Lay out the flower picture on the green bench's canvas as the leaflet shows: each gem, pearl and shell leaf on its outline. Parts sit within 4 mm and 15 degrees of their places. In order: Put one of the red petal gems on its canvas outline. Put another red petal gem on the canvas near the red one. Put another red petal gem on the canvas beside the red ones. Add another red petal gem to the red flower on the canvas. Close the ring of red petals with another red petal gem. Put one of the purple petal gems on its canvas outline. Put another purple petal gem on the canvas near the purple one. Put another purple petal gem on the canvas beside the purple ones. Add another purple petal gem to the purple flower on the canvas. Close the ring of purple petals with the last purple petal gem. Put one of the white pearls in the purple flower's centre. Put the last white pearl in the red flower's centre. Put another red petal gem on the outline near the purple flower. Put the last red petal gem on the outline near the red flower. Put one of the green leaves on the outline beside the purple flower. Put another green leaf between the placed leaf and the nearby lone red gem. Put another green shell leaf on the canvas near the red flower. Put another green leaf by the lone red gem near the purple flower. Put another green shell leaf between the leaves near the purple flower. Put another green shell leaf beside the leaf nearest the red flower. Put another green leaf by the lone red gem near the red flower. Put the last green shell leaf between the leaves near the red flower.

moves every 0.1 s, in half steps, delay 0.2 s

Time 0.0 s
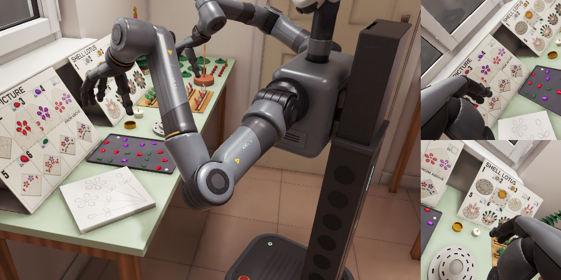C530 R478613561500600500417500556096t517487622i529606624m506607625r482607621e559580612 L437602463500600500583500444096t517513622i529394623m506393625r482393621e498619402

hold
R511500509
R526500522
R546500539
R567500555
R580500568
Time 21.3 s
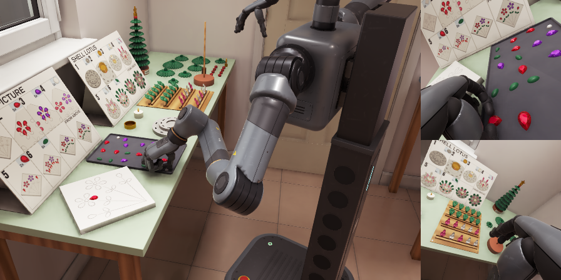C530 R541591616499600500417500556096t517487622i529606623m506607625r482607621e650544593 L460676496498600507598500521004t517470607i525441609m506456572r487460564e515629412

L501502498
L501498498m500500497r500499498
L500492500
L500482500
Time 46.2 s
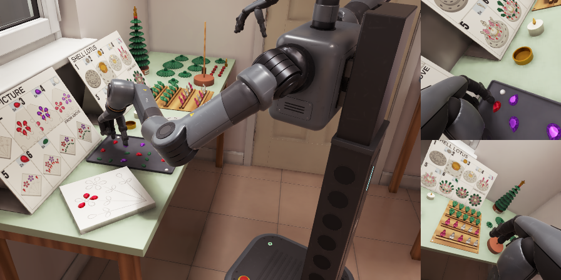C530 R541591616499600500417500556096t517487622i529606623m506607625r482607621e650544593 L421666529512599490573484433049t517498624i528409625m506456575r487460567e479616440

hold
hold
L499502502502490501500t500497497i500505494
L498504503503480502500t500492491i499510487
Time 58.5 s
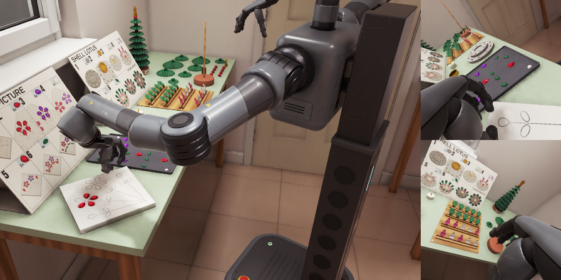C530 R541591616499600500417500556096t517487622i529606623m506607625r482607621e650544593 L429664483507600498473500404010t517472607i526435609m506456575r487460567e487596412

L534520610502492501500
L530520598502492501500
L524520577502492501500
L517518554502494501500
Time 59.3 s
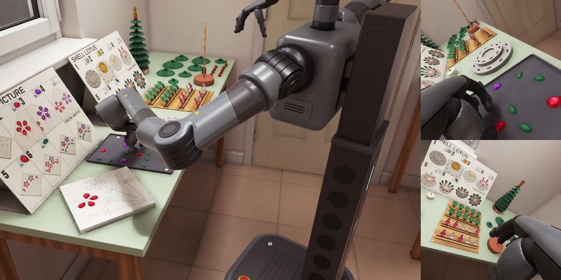C530 R541591616499600500417500556096t517487622i529606623m506607625r482607621e650544593 L440670518507600499482500402010t517472607i526435609m506456575r487460567e482608425

L500502500
L500514500500498500500
L499526497500494500500
L499528497
L498520499500498500500
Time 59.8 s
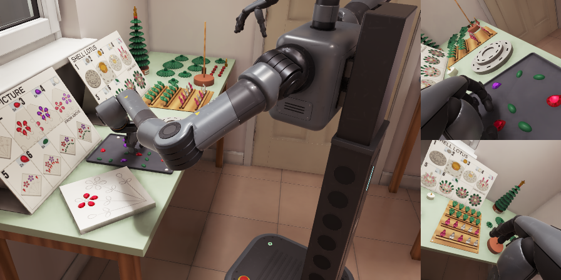C530 R541591616499600500417500556096t517487622i529606623m506607625r482607621e650544593 L440672518507600499483500401010t517472607i526435609m506456575r487460567e482609425

L500512500
L500508500
hold
hold
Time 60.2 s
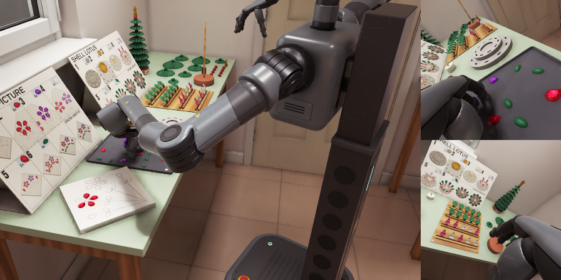C530 R541591616499600500417500556096t517487622i529606623m506607625r482607621e650544593 L439676517507600499485500401010t517472607i526435609m506456575r487460567e483610426

hold
Lt500495500i500505500
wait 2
Lt500498501i500505501
hold
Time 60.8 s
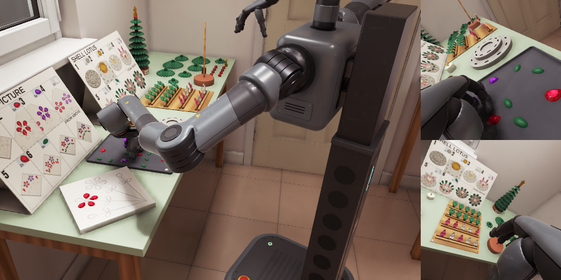C530 R541591616499600500417500556096t517487622i529606623m506607625r482607621e650544593 L439676517507600499485500401005t517470607i525438609m506456575r487460567e483611426

Lt500503501i500500499
Lt500500499i500501498m500500499r500500499
Lt501499499i500502498m500500497r500500497
Lt501498499i500504499
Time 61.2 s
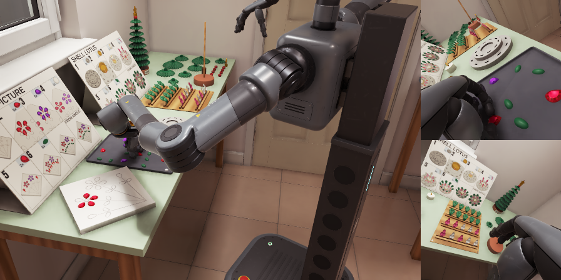C530 R541591616499600500417500556096t517487622i529606623m506607625r482607621e650544593 L439676518507600499485500401003t517469608i525441609m506456575r487460567e483610426

Lt500498500m500500497r500500497
Lm500500497r500500497
Lt500497500m500500497r500500497
Lm500500497r500500497
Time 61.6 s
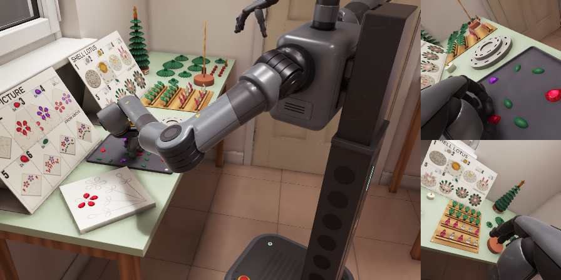C530 R541591616499600500417500556096t517487622i529606623m506607625r482607621e650544593 L439676518507600499485500401004t517469606i525441608m506456572r487460564e483611426

L499504497
L499500497m500500497r500499498
L501494498
L501486498
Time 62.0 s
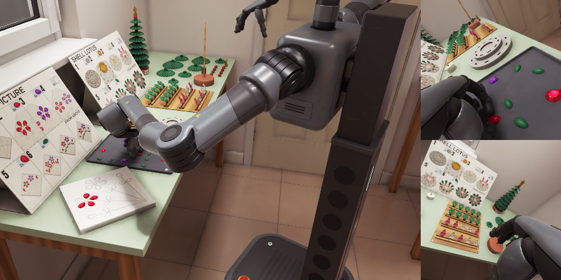C530 R541591616499600500417500556096t517487622i529606623m506607625r482607621e650544593 L439676518507600499485500401003t517469607i525441609m506456568r487460560e483611426

L499478497t501496498i500504498m500499499r500499499e494482494
L497476493
L493476486500498500500
L485478471500496500500
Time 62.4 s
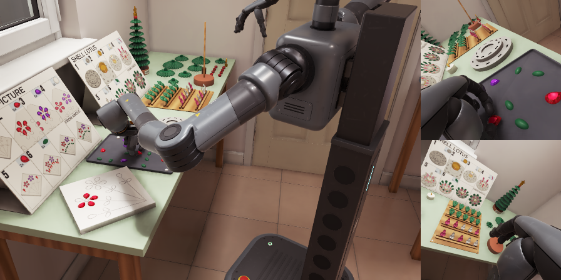C530 R541591616499600500417500556096t517487622i529606623m506607625r482607621e650544593 L439674517507600499485500401004t517469608i525441609m506456566r487459559e482609425

L478482457500496500500
L471488441500494500500
L467494429501492498500
L463496424501492498500
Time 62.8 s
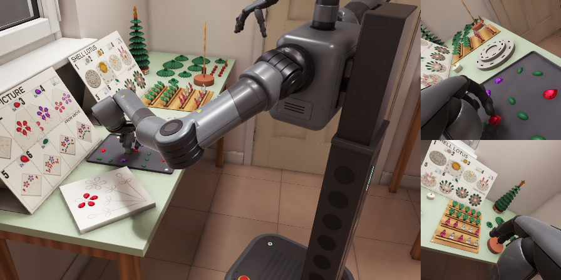C530 R541591616499600500417500556096t517487622i529606623m506607625r482607621e650544593 L436668511506600499487500401004t517469607i525441609m506455565r487458558e483605421

L459498419498490499500
L459500419498490499500
L461502417500490500500
L461500417500492500500
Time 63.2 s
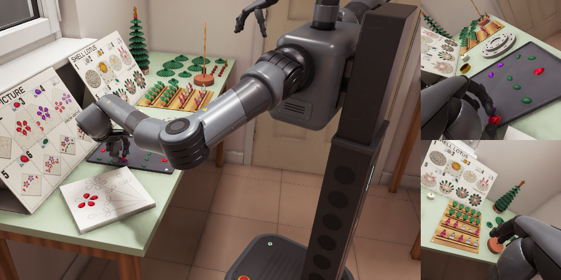C530 R541591616499600500417500556096t517487622i529606623m506607625r482607621e650544593 L429667495507600500494500400004t517469607i525441609m506455565r487458558e486601415

L459500416500492500500e506484487
L458500418500490500500
L458500418498490499500
L461500417498490499500
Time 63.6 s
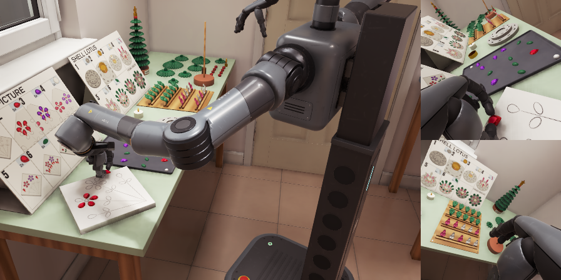C530 R541591616499600500417500556096t517487622i529606623m506607625r482607621e650544593 L420668477507600500500500400004t517469607i525441609m506455565r487458558e488598411

L462500423499492502500
L467502433500492500500
L475500450500494500500
L485500469
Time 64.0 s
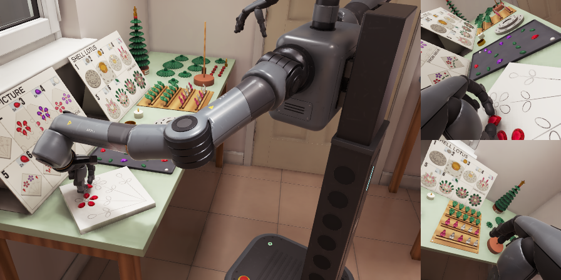C530 R541591616499600500417500556096t517487622i529606623m506607625r482607621e650544593 L412668459507600501507500400004t517469607i525441609m506455565r487458558e489597411

L491498485
hold
hold
hold
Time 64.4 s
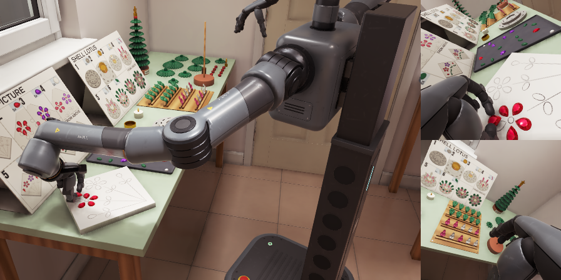C530 R541591616499600500417500556096t517487622i529606623m506607625r482607621e650544593 L408668451507600501510500401004t517469607i525441609m506455565r487458558e488598412

L501512498500494500500
L501520498500492500500
L502520501500494500500
L502514501
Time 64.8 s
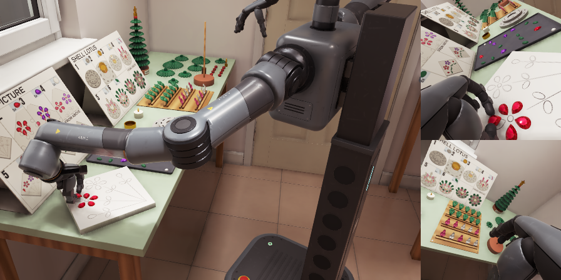C530 R541591616499600500417500556096t517487622i529606623m506607625r482607621e650544593 L408669451507600501513500401004t517469607i525441609m506455565r487458558e488598412

L502510501
L500506500
hold
hold
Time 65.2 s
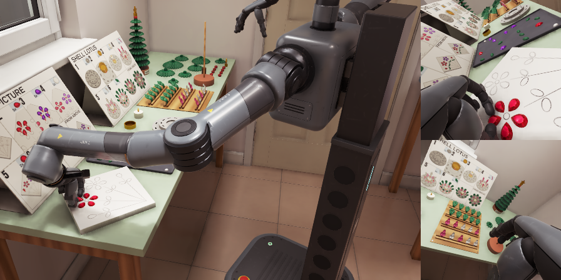C530 R541591616499600500417500556096t517487622i529606623m506607625r482607621e650544593 L408672451507600501514500401004t517469607i525441609m506455565r487458558e488600412

hold
Lt501498499i500502499
Lt500499500i500501500
Lt500501500i500499500
Lt500502500i500498500
Lt500503500i500497500
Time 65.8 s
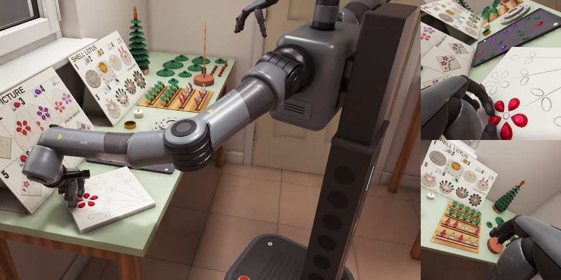C530 R541591616499600500417500556096t517487622i529606623m506607625r482607621e650544593 L408672451507600501514500401004t517469607i525441609m506455565r487458558e488600412

Li500496500m500501504r500501503
Lt500501500m500500506r500501505
Li500498500m500501507r500501506
L500498500i500499500m500500504
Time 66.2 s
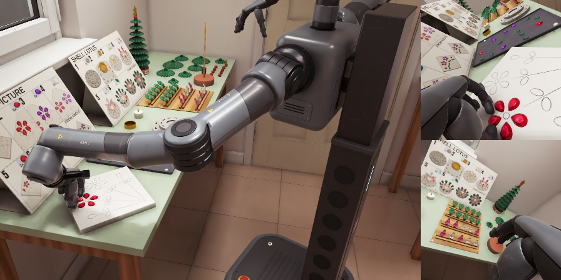C530 R541591616499600500417500556096t517487622i529606623m506607625r482607621e650544593 L408672451507600501514500401008t517472607i525438609m506456566r487459559e488600412

L500494500m500500503r500500503
L500486500m500500502
L500480500e502482494
L505472508500496500500m500500501r500500501
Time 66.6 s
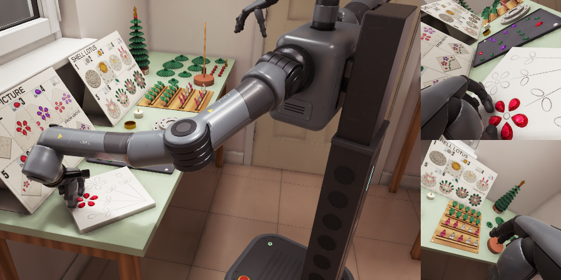C530 R541591616499600500417500556096t517487622i529606623m506607625r482607621e650544593 L408672451507600501514500401009t517472607i525436609m506456573r487460565e488600412

L510462525500490500500
L518468545500486500500
L525482564500482500500
L524496558500484500500
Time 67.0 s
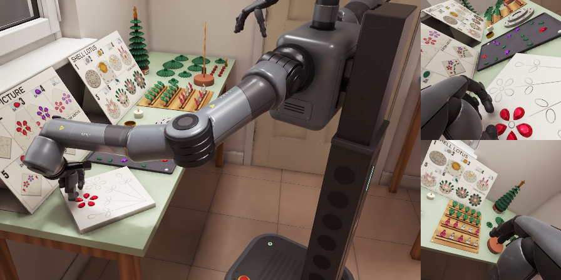C530 R541591616499600500417500556096t517487622i529606623m506607625r482607621e650544593 L409666453507600501518500402009t517472607i525436609m506456574r487460566e490595409

L512500529
hold
hold
hold
